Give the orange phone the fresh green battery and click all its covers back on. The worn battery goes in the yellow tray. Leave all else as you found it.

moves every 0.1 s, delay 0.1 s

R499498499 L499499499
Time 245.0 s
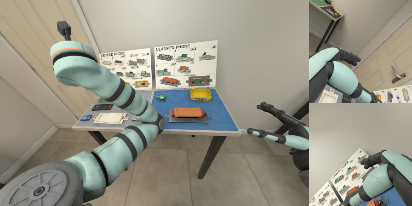C539 R558556288431486571572492568081t513490603i518589604m503590605e591615191 L427524337484517597596478520081t513510603i518411604m503411605e488578309 E533528

R499496499 L499496498
R499491498e492497501 L498491498e503493494
R499485498e486492499 L498485497501500500500e503488489
R498479497501500499500e486484497 L498480496501500499500e500485486
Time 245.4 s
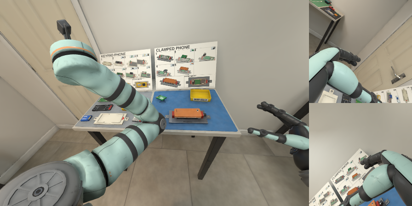C539 R558556289431486571572492568081t513490603i518589604m503590605e589617193 L427524338484516597596478520081t513510603i518411604m503411605e490577308 E533528

R498476497e488480498 L498476497e500482487
R499472499e490478502 L499473499e500477488
R500474500e492478502 L500474500e499479489
R500478500e493478498 L500478500e498483489
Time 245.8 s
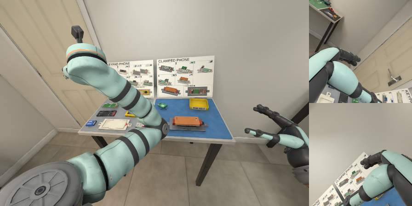C536 R563557295431486571573490568081t513490603i518589604m503590605e588621199 L432525345484516597596478519081t513510603i518411604m503411605e495580310 E533528

R499479500e493478497 L500480499e497485489
R499479499e494478497 L499479499e497484490
R499480499e495479496 L499480499e497485490
R500481499e495479497 L500480499e497485490
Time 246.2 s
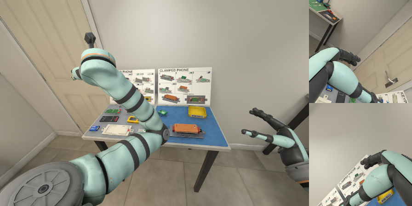C534 R565559299432486572573490568081t513490603i518589604m503590605e588621202 L435527349484516597596478519081t513510603i518411604m503411605e496582310 E533528

R500479499e495479498 L500479499e497483491
R500479500e495478498 L500479500e497482492
R499480500e495478498 L499479500e498483491
R499479499e495478498 L499479499e498482492
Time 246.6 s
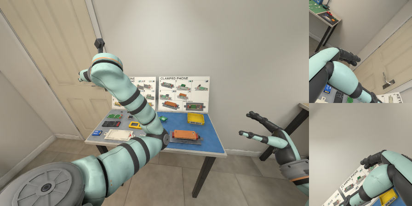C532 R568561303432486572573490568081t513490603i518589604m503590605e588622205 L438529354485516597596478519081t513510603i518411604m503411605e498584310 E533528

R500479499e496478498 L500479499e498482492
R500479500e496478499 L500479500e498482492
R500480500e495479499 L500480500e499482492
R500482500499500501500e495480498 L500481500e499483492
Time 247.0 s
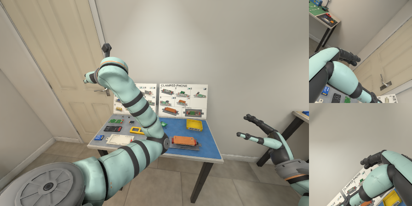C531 R571562307432486572573491568081t513490603i518589604m503590605e589623208 L441530358485516598596478519081t513510603i518411604m503411605e500586311 E533528

R500485500e494481496 L500485500e498486491
R499490499e494486496 L500490500499500501500e499492492
R499496499e496495498 Le500497495
hold
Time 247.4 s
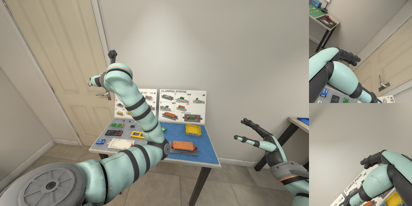C530 R573566310432486572573492568081t513490603i518589604m503590605e588625208 L442534360485517597596479519081t513510603i518411604m503411605e501589310 E533528

hold
hold
hold
hold
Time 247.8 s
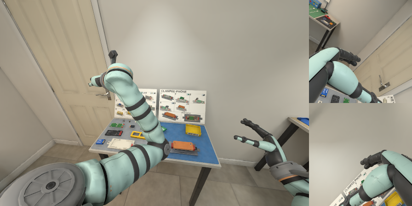C530 R572566309432486572573492568081t513490603i518589604m503590605e587625208 L442533360485517597596479519081t513510603i518411604m503411605e501588309 E533528

B502498505
B506494514
B510491524
B514487534
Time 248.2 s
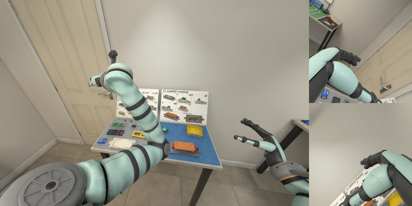C530 R573565310432486572573491567081t513490603i518589604m503590605e589625209 L443533360485517597596478519081t513510603i518411604m503411605e502588310 E533528

B518483543
B521481552
B525478559
B528476565
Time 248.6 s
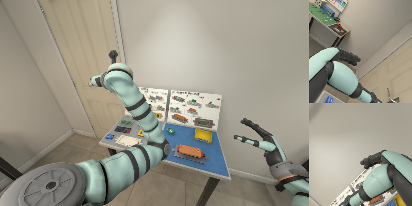C530 R573566310432486572573492568081t513490603i518589604m503590605e588625209 L443533360485517597596479519081t513510603i518411604m503411605e501588310 E533528

B530474571
B531473575
B533472577
B534471578
